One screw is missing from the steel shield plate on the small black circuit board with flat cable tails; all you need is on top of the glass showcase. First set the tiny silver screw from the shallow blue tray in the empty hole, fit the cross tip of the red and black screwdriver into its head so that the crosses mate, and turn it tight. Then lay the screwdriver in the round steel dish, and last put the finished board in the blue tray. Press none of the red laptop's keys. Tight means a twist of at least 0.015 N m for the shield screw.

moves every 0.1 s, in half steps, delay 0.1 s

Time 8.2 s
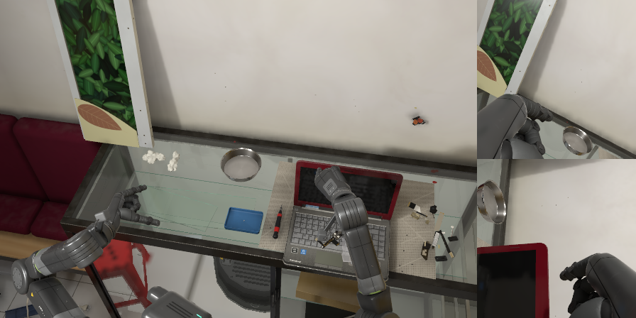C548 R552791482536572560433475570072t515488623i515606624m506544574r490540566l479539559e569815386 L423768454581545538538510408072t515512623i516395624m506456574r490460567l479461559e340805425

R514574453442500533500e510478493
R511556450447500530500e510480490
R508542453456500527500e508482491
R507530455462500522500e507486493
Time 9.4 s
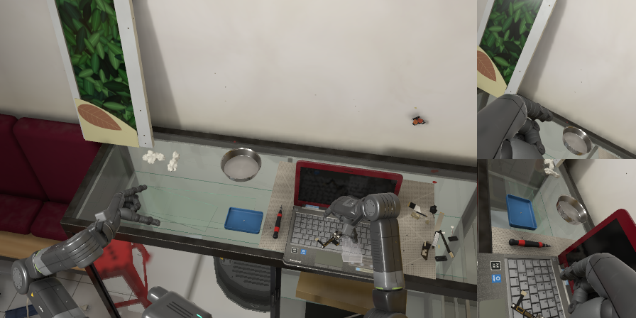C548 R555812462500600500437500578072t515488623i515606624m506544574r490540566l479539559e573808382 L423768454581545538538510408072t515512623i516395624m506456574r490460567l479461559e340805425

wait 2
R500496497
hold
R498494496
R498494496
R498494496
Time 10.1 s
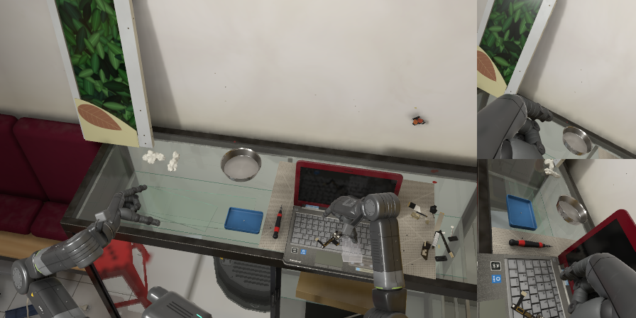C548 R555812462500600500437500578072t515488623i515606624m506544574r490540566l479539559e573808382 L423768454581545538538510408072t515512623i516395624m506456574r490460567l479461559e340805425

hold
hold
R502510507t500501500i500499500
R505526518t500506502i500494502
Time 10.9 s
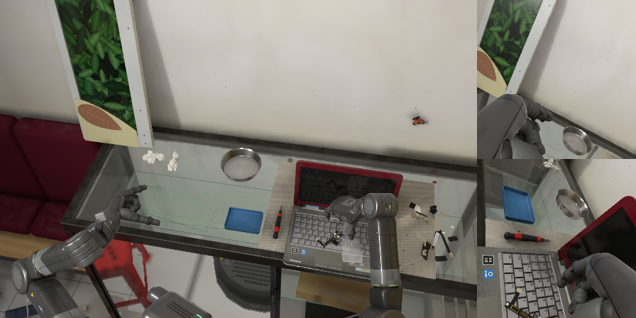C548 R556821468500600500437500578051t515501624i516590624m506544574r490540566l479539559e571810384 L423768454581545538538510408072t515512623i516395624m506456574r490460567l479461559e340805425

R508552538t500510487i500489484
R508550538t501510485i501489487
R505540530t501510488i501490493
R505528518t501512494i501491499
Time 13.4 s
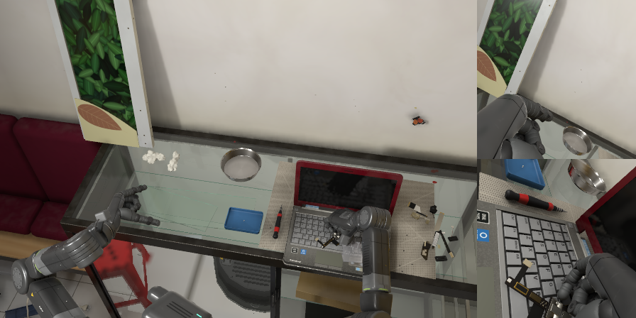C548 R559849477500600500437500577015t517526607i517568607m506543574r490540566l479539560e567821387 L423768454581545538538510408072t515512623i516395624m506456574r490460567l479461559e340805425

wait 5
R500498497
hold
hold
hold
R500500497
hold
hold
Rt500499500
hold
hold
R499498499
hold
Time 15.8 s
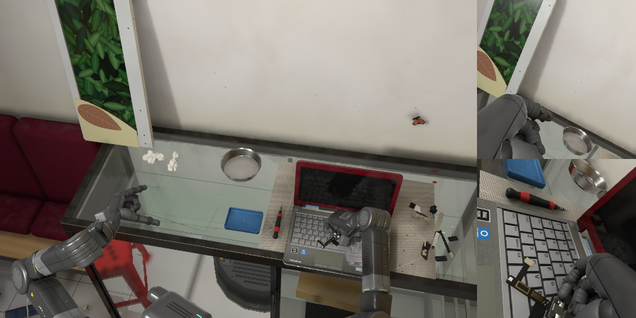C548 R559850477500600500437500577016t518525606i517568607m506543574r490540566l479539560e566822387 L423768454581545538538510408072t515512623i516395624m506456574r490460567l479461559e340805425

Rt500501500i500501501
Rt499501500
R500496497
Ri499501501
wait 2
Rt501504500i501495500
Rt501505500
Ri501494499
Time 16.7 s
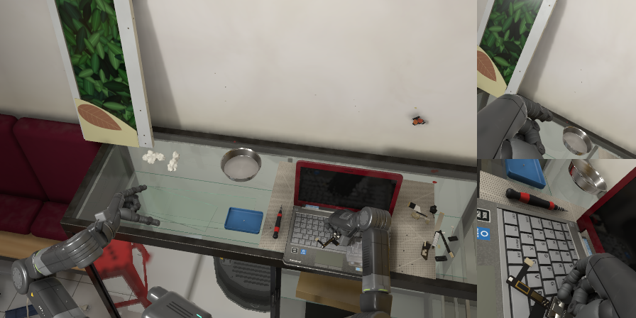C548 R559850477500600500437500577015t517526606i517568608m506543574r490540566l479539560e567822387 L423768454581545538538510408072t515512623i516395624m506456574r490460567l479461559e340805425

Ri500495500
Rt500499499i500498499m500500499
Rt500501498i501497498m500500497r500500497l500500498
hold
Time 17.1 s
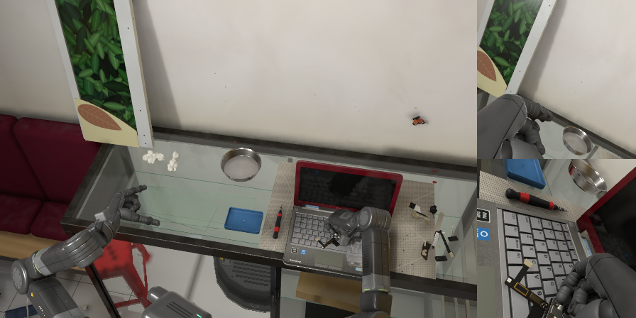C548 R559849477500600500437500577011t518528606i518564608m506543574r490540566l479539560e567822387 L423768454581545538538510408072t515512623i516395624m506456574r490460567l479461559e340805425

Rt500504499i500497499m500500497r500500497l501500497
Ri500496499m500500497r500500497l501500497
Rt500503499m500500497r500500497
Rm500500497l500501498
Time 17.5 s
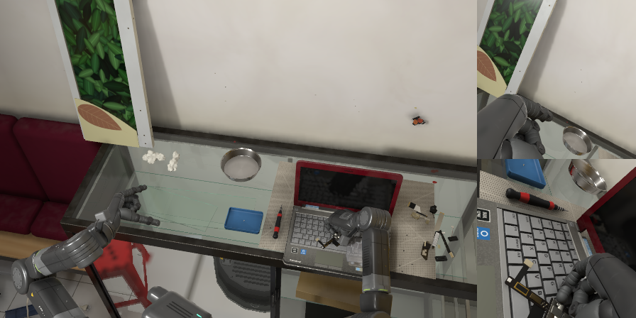C548 R559850477500600500437500577011t518528606i518564608m506543570r490540563l479539556e566822387 L423768454581545538538510408072t515512623i516395624m506456574r490460567l479461559e340805425

R499496499m500500497r500501498
R491478497500502500500
R480454495500504500500e507482498
R449446496500510500500
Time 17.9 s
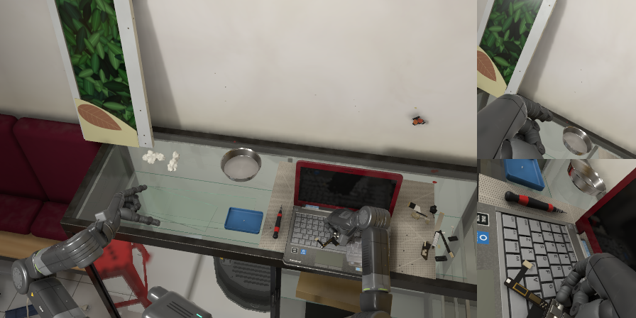C548 R558848477500600500437500578010t518529607i517564608m506543567r490540560l479540554e567821387 L423768454581545538538510408072t515512623i516395624m506456574r490460567l479461559e340805425

R418454500500514500500m500501500r500501499l500501499
R394472508500516500500
R387488515500514500500
R383498519500514500500
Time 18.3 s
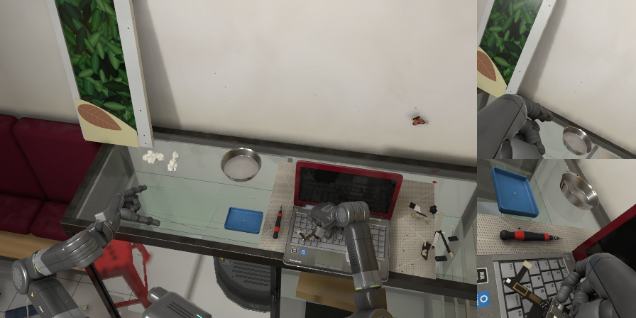C548 R541839478500600500445500584011t518529607i517564608m506544566r490541559l478541554e566820388 L423768454581545538538510408072t515512623i516395624m506456574r490460567l479461559e340805425

R383500519501516501500
R385498518501516501500
R385498518501514501500
R386498519500514500500e451496547
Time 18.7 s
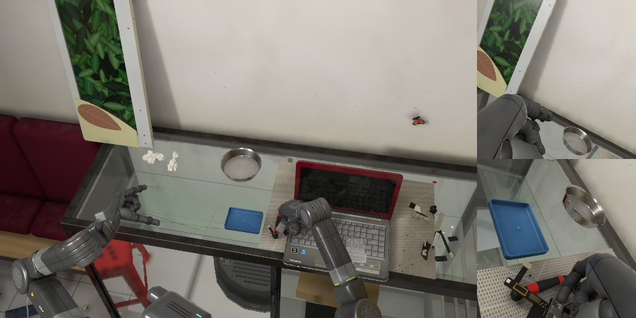C548 R517840482500600500454500589011t518529607i517564608m506544566r490541559l478541553e559822395 L423768454581545538538510408072t515512623i516395624m506456574r490460567l479461559e340805425

R386498519500516500500
R387498518500516500500
R386500516501516501500
R385498518501514501500
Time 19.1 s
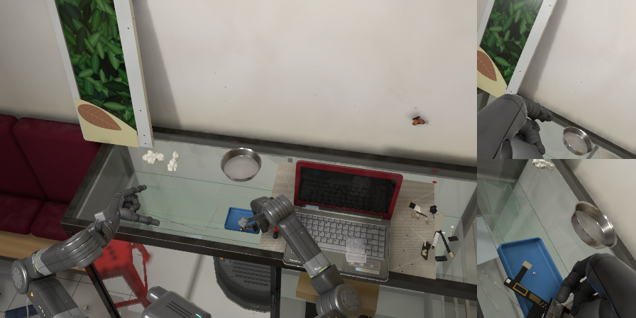C548 R497840486500600500463500593011t518529607i517564608m506544566r490541559l478541553e548822405 L423768454581545538538510408072t515512623i516395624m506456574r490460567l479461559e340805425

R387498518501514499500
R389498516501516499500
R387498518500516500500
R387500518501514501500
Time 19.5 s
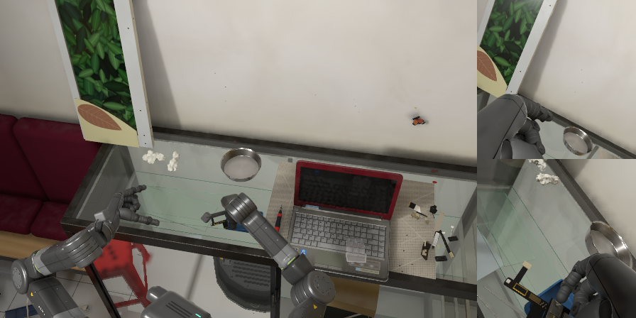C548 R470840490500600500475500597011t518529607i517564608m506544566r490541559l478541553e531821414 L423768454581545538538510408072t515512623i516395624m506456574r490460567l479461559e340805425

R392506516501514501500e409474527
R404524514503512500500e426468521
R424542514e444472513
R451550509e462484508
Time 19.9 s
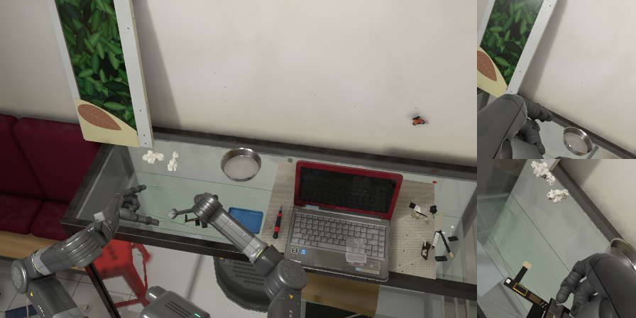C548 R451842494500600500483500598011t518529607i517564608m506544566r490541559l478541553e513815420 L423768454581545538538510408072t515512623i516395624m506456574r490460567l479461559e340805426

R468542505e475490504
R486526500e485492505
hold
R501498499
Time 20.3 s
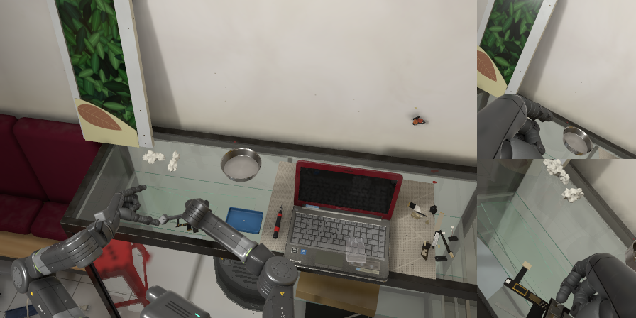C548 R442852496500600500483500599011t518529607i517564608m506544566r490541559l478541553e508813421 L423768454581545538538510408072t515512623i516395624m506456574r490460567l479461559e340805426

hold
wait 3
R504498496500502500500
hold
hold
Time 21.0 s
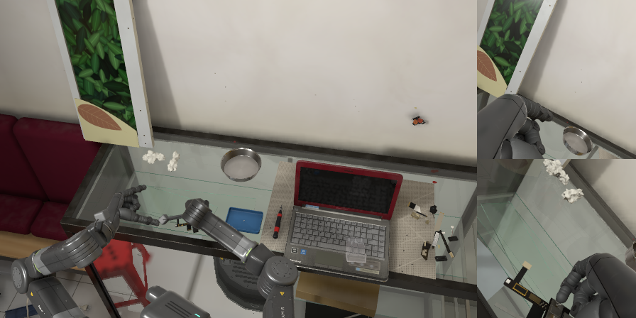C548 R442852496500600501483499599011t518529607i517564608m506544566r490541559l478541553e508813421 L423768454581545538538510408072t515512623i516395624m506456574r490460567l479461559e340805426

hold
R501504496499498501500
R503512494e501498501
R503514494t499502498e503490503
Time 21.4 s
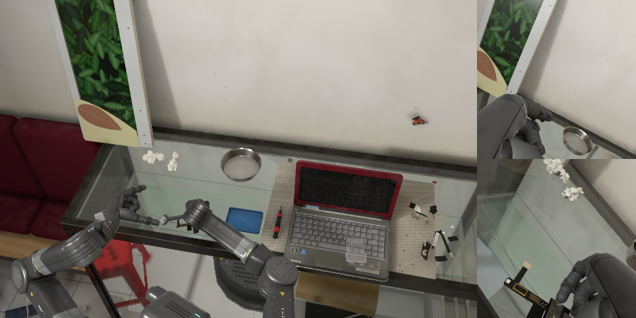C548 R443852495499600500483500599011t518529607i517564608m506544566r490541559l478541553e508813421 L423768454581545538538510408072t515512623i516395624m506456574r490460567l479461559e340805426

R503508497500500500500e500488503
R501506499e499492501
R503504497e497492503
R501502496e497492503
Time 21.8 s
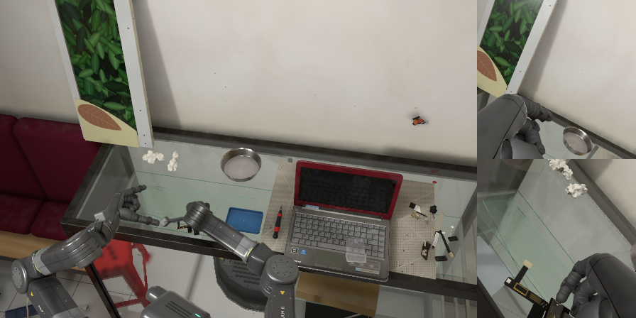C548 R443855495500600500483500599011t518529606i517564608m506544566r490541559l478541553e509811421 L423768454581545538538510408072t515512623i516395624m506456574r490460567l479461559e340805426

R503500497e497490503
Re499494501
hold
hold
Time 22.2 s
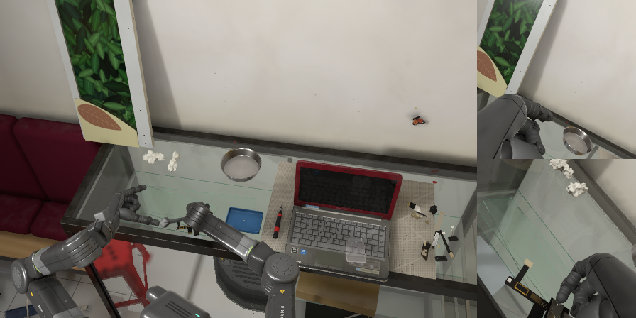C548 R443855495500600500483500599011t517529606i517564608m506544566r490541559l478541553e509810421 L423768454581545538538510408072t515512623i516395624m506456574r490460567l479461559e340805426

hold
Rt499502499
Rt500501500i500499500
Rt500499500i500501500
Rt500498500i500502500
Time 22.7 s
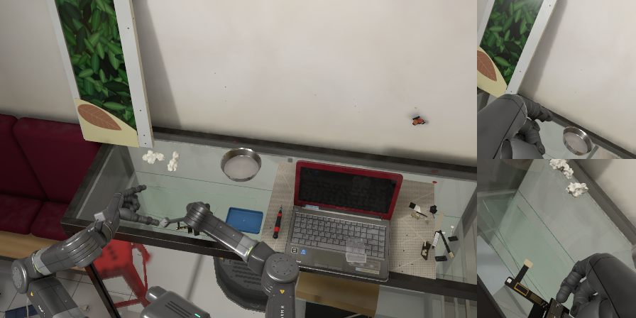C548 R443855495500600500483500599011t517529607i517564608m506544566r490541559l478541553e509810421 L423768454581545538538510408072t515512623i516395624m506456574r490460567l479461559e340805426

Rt500497500i500503500
Rt500497500i500503500
Rt500497500i499504500
Ri499504501
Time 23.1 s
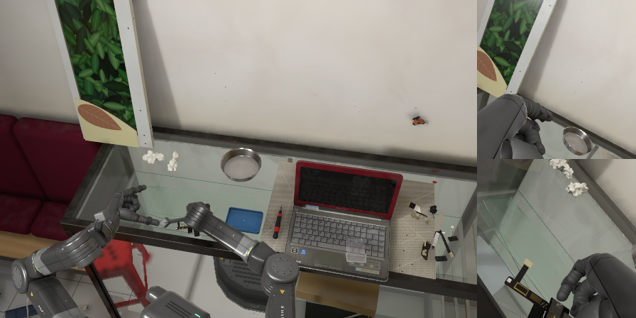C548 R443855495500600500483500599015t517526606i518567608m506544566r490541559l478541553e509810421 L423768454581545538538510408072t515512623i516395624m506456574r490460567l479461559e340805426

Ri499504501
hold
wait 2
R507472493501500501500e513472501 Lt500495501i500505501
R515444487506498505500e535456500 Lt500489501i500511501
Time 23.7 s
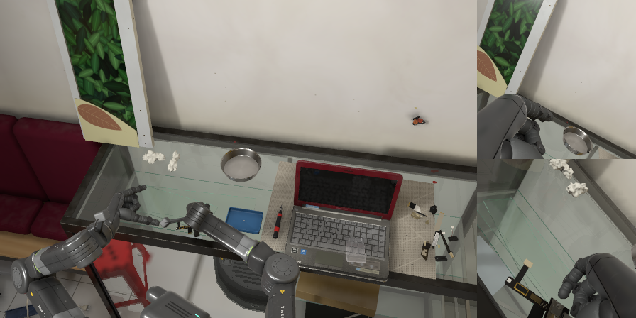C548 R443855495500600500483500599018t517524606i517570608m506544566r490541559l478541553e509810421 L423768454581545538538510408072t515512623i516395624m506456574r490460567l479461559e340805426

R532418472513496512500m500500502r500500502l500500502e573458492 Lt500488501i500511501
R551414455519494518500i500499499m500499505r500499504 Lt500489500i499512496
R569422438522492521500m500500505r500499504l500500503e623504465 Lt500490494i500513487
R578438428523492522500t500503500i501496499m500500506r500499505l501498505 Lt500488487i501514483
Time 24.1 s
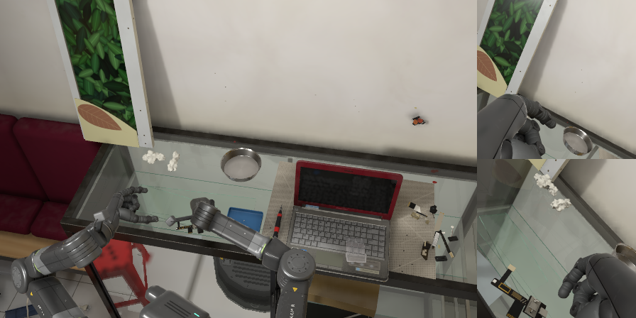C548 R448842491493599508481491598019t517524606i517571609m506544569r490541561l478541555e523803419 L423768454581545538538510408052t515500624i515408625m506456574r490460567l479461559e340805426

R584460422523492522500t500505500i501495500 Lt500488483i501511487
R585472418525492523500i501495500 L503500500t501491487i501510494
R588480415523490522500i500495500 L512512508502506507500t501489494i501510499
R589480414523490522500i500496500 L523526519505514513500t501490498i501512500
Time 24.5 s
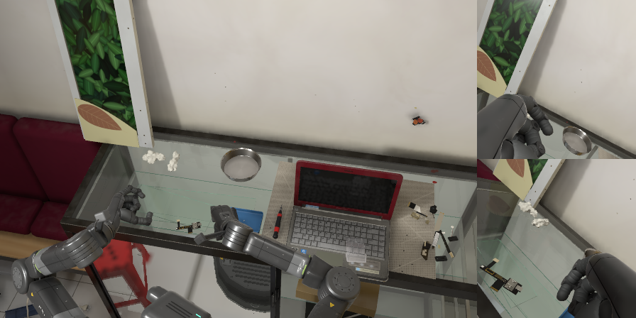C548 R464832477477594524479471593012t517528607i518566608m506544574r490540566l479539560e550808406 L423768454581545538538510408029t516485609i516425608m506456574r490460567l479461559e340805425

R589480417523492522500t500501500e605524376 L536540531506522520500t501488499i501508500
R589482417523492522500t500502500 L545548540506526522500i501505500
R588482418523492522500t500500499i500498499 L549552541508528524500i501503500
R589482417523492522500t500502499i500496499m500500497r500501498l500500498 L549554541509530525500t500497500i500501500
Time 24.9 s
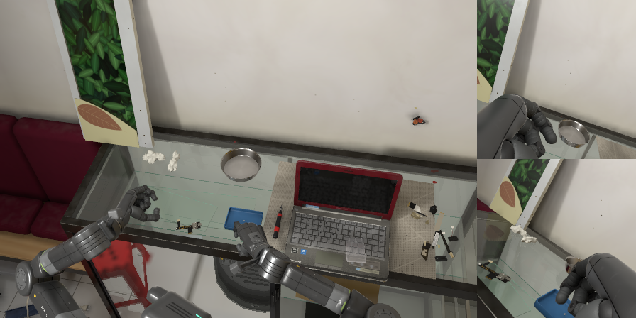C548 R479829462463586536479455587009t517529607i518563608m506544574r490540566l479539560e572814382 L428775459580552530526516405012t517473607i518435608m506457574r490460567l479461559e341810426

R587482417523492522500t500499500i500499500m500499500r500501500l499500500 L548552540509530525500t500501499i501506498m500500499r500500499l500499499
R581482420522492521500t500502499i500498499m500500499r500500499l500500499 L545550540509528522500t500502500i500501500m500500501l500499500
R558488442516492515500t500501500i500502500m500500502r500500501l500500501 L533536529506520517500t500499500i500501500
R532494466509494508500 L519522518505512510500t501492497i501506497m500500499r500500498l501500499
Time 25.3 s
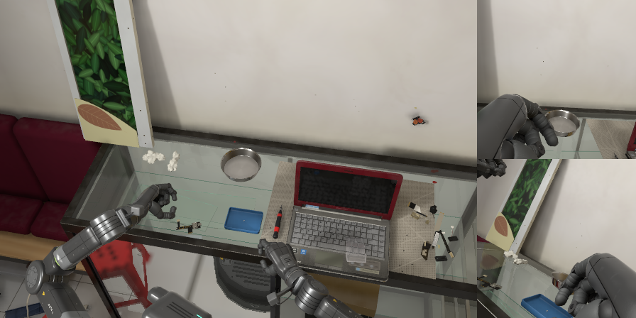C548 R496825446449572547483438577007t517531606i518560608m507543573r490541565l478539559e584812348 L438786467574565517501524403007t517470606i518439607m506457574r490460566l478461559e346816428

R518496484506498505500t500500501 L510514512503508506500t500499500i499499500m500499500r500500501l501501500
R515496487506498505500 L509514514503506506500t500499501r500500501
R517496485504498504500 L510514512502506507500t500502502i499496502m500500501r500500501l500500501
R518496484504498504500 L512512508502506507500
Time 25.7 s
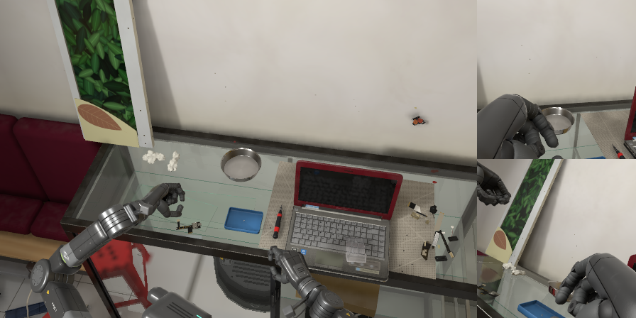C548 R503823439443565551485431571006t517532606i518562607m507544575r490540566l479539560e584809338 L443792472570570512490527404005t517468606i518440607m506456574r490460566l479461559e348818430

R518494481506498505500 L512512508502508507500
R516496483 L513512509503508506500
R512496484504498504500 L513514512503508506500
R509496487 L516518515503510508500
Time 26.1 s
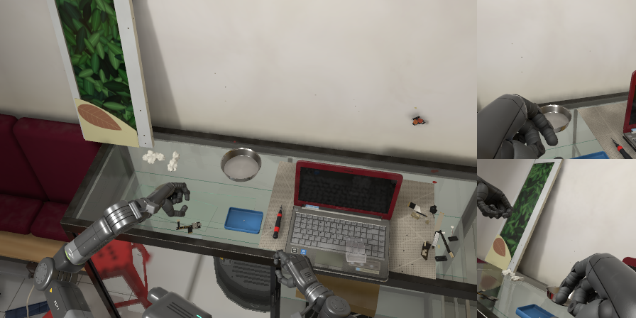C548 R507822436440561552487429569006t517532606i518562607m507544575r490540566l479539560e584808331 L446795473567573509483527405005t518468606i518438608m506456574r490460566l479461559e350818431

R511498488503498503500 L516520515503510508500
R511496488503498503500 L517518516503510508500
R511498488504500504500 L517518516503510508500
R510498490 L525528523505516515500
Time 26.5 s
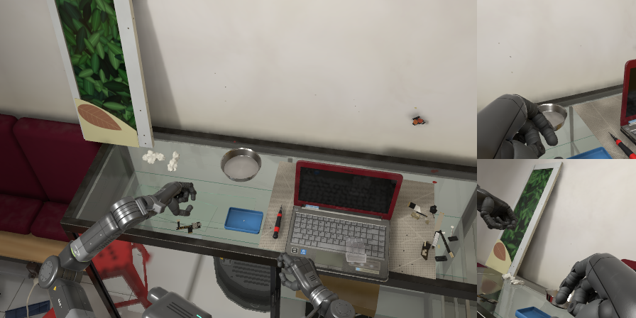C548 R509822433438559552487427567006t517532606i518562607m507544575r490540566l479539560e583810327 L449799477563577506475528407005t518468606i518438608m506457574r490460566l479461560e353819432

L538544533506524520500
L547552541508528524500
L549556544509530525500
L548554542509528525500
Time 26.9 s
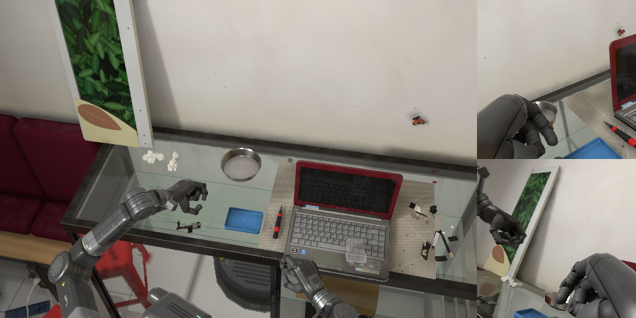C548 R511821432438557554488426566006t517532606i518562607m507544575r490540566l479539560e583811324 L456808483553585500458527414005t518468606i518438608m506457574r490460566l479461560e360820436

L548556540508528524500
L546558538509528525500
L545558534509530525500
L543562533509530525500
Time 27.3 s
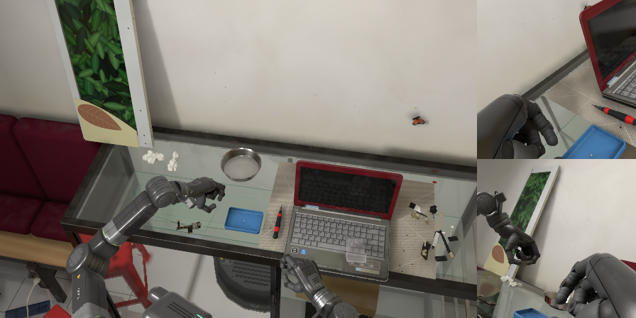C548 R511821432438557554488426566006t517532606i518562607m507544575r490540566l479539560e583811324 L466820491537593496436522426005t518468606i518438608m506457574r490460566l479461560e372819441

L542562528509528522500
L540566527511528524500
L539570523509528525500
L535566519509528522500
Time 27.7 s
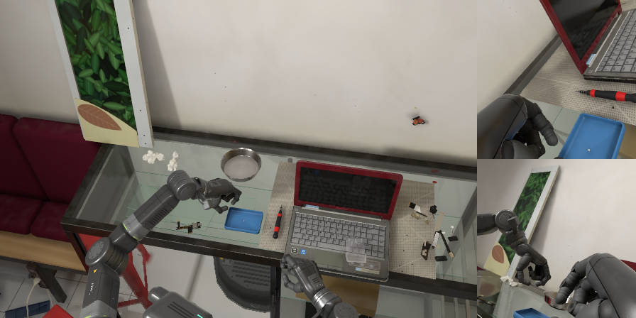C548 R511822432438557554488426566006t517532606i518562607m507544575r490540566l479539560e583811324 L473832497521598495421514440005t518468606i518438608m506457574r490460566l479461560e386818444

L530560517508526521500
L523550513508520518500
L519536509506514514500
L509520505504508507500
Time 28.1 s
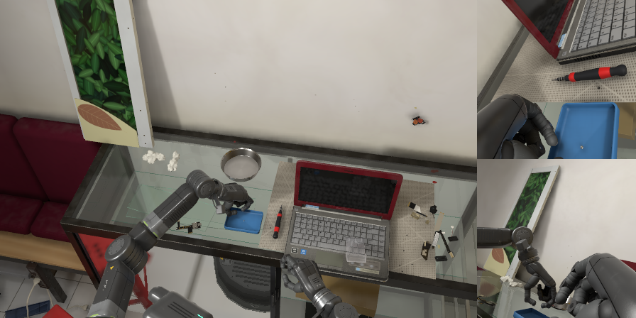C548 R511822432438557554488426566006t517532606i518562607m507544575r490540566l479539560e583811324 L481847502503600498409502459005t518468606i518438608m506457574r490460566l479461560e400817444

hold
hold
hold
hold
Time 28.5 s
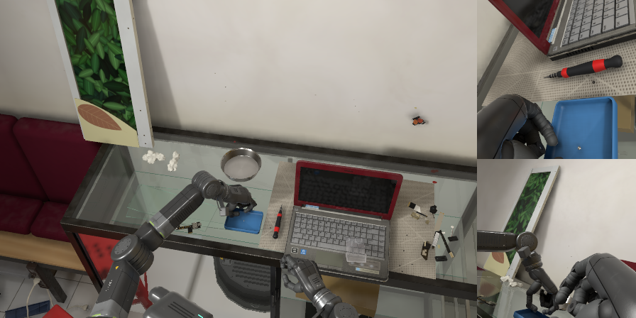C548 R511821432438557554488426566006t517532606i518562607m507544575r490540566l479539560e583811324 L482850503500600500408500462005t518468606i518438608m506457574r490460566l479461560e403816444

hold
hold
R494498500 L497496497
hold
L497496497
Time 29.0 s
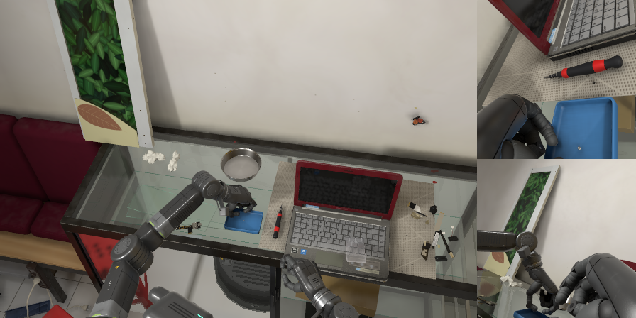C548 R511822432438557554488426566006t517532606i518562607m507544575r490540566l479539560e583811324 L482850503500600500408500462005t518468606i518438608m506457574r490460566l479461560e403816444

L497496497
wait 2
L500500494
L501504490
L502508486
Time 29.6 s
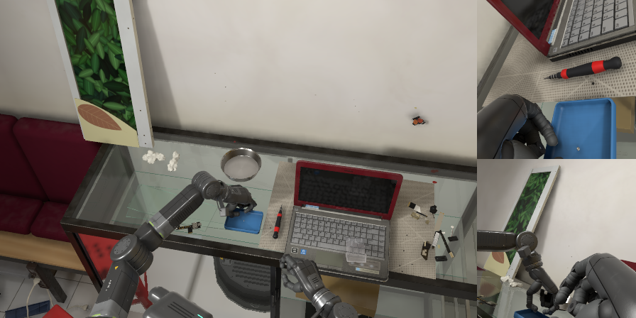C548 R511821433438557554488426566006t517532606i518562607m507544575r490540566l479539560e583811325 L482849502500600500408500462005t518468606i518438608m506457574r490460566l479461560e402816444

L502508483
L504510481
L504512484
L503512491
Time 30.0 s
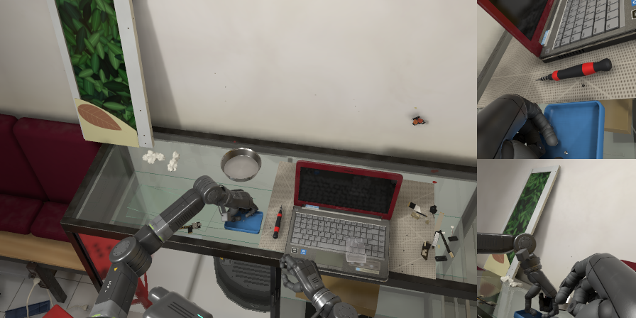C548 R511821433438557554488426566006t517532606i518562607m507544575r490540566l479539560e583811325 L483852499500600500408500462005t518468606i518438608m506457574r490460566l479461560e401819444

L498508496
L497504497
hold
R496498499
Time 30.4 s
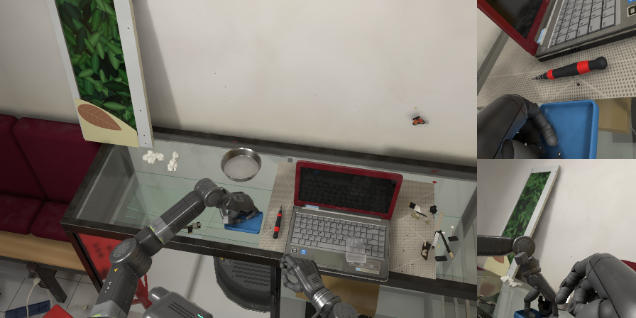C548 R511822433438557554488426566006t517532606i518562607m507544575r490540566l479539560e583811325 L484854498500600500408500462005t518468606i518438608m506457574r490460566l479461560e401820443

hold
hold
L497500500
hold
L499502499
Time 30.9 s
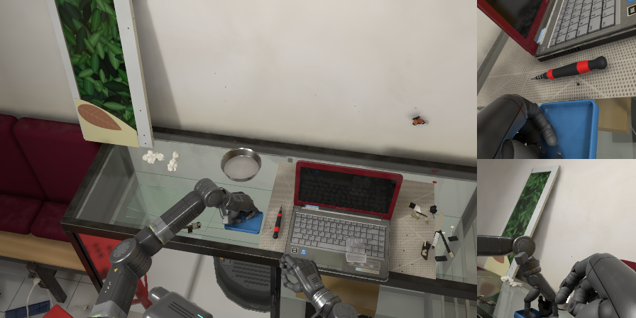C548 R511822433438557553488426566006t517532606i518562607m507544575r490540566l479539560e583811325 L484854498500600500408500462005t518468606i518438608m506457574r490460566l479461560e401820443

hold
L499500499
hold
hold
hold
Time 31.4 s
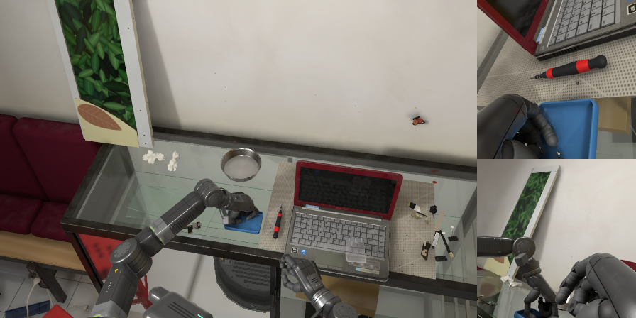C548 R511822433438557554488426566006t517532606i518562607m507544575r490540566l479539560e583811325 L484855498500600500408500462005t518468606i518439608m506457574r490460566l479461560e401820443

L497500497
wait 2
L497500500
L497502500
hold
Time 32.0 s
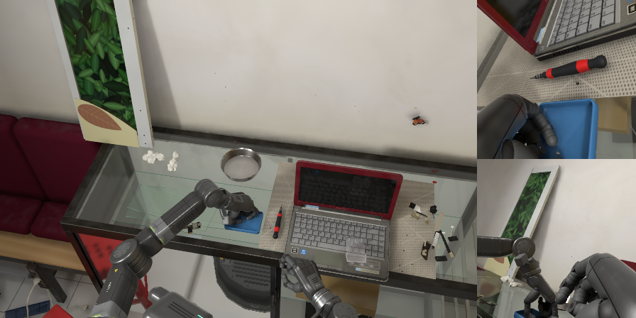C548 R511822432438557554488426566006t517532606i518562607m507544575r490540566l479539560e583811325 L484855498500600500408500462005t518468606i518439607m506457574r490460566l479461560e401820443

hold
Lt500495500i500504501
hold
Li501505500
Li501505500
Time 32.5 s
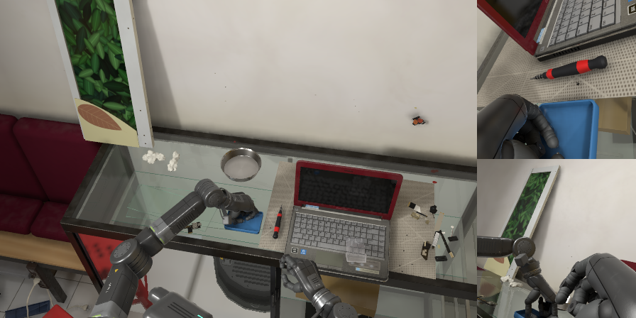C548 R511822432438557554488426566006t517532606i518562607m507544575r490540566l479539560e583811325 L484855498500600500408500462000t518464606i518442608m506457574r490460566l479461560e401820443

Lt500499500i501505500
Lt500499500
Lt500498500i500504500
Lt500496500
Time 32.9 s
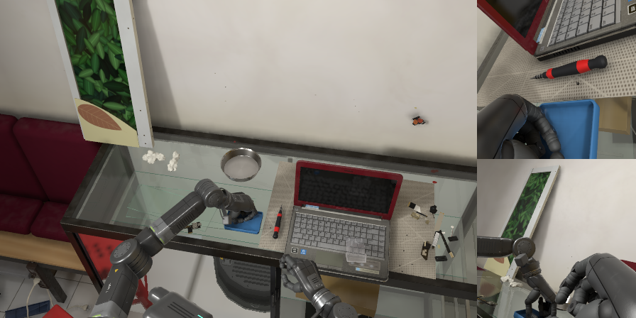C548 R511822432438557554488426566006t517532606i518562607m507544575r490540566l479539560e583811325 L484855498500600500408500462000t518462606i519447607m506457574r490460566l479461560e401820443

Lt500499499i500501500m500500499
Li500501499m500500497r500500497l500500498
hold
Lm500500497r500500497l501500497
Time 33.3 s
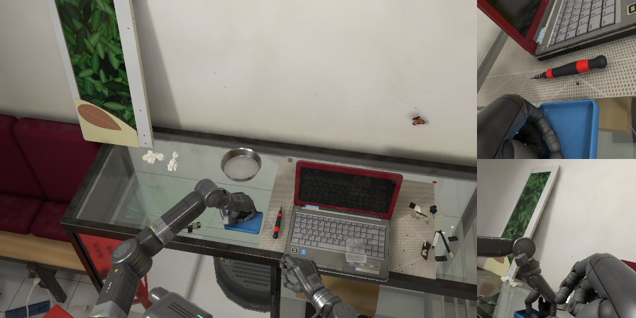C548 R511822432438557554488426566006t517532606i518562607m507544575r490540566l479539560e583811325 L484855498500600500408500462000t517462606i519448607m506457573r490460566l479461559e401820443

Lm500500497r500499498
hold
Lm500500498r500499498l500499498
hold
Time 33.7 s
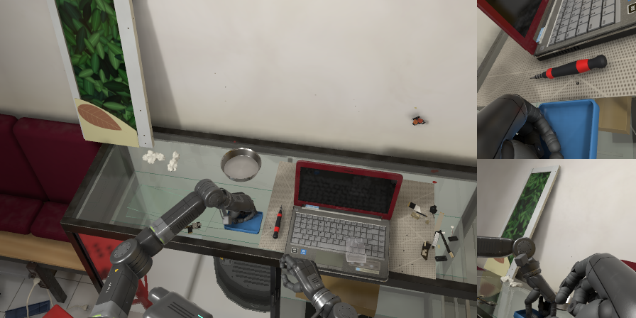C548 R511822432438557554488426566006t517532606i518562607m507544575r490540566l479539560e583811325 L484855498500600500408500462000t517462606i519448607m506456569r490459562l479461556e401820443

L497496497
L497494497
L496488499
L497486500t500498499
